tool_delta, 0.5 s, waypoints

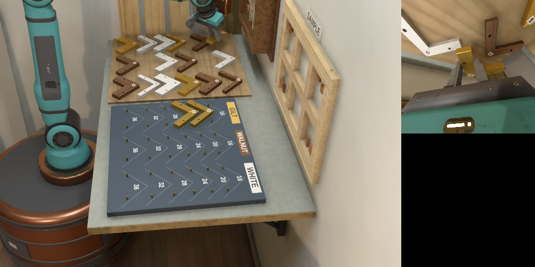R 58 869 1699, 25 93 29, -76 0 65, 27. Camera 946, 0 62 78, 100 0 0

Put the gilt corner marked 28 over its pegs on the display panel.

R684419419499500498473
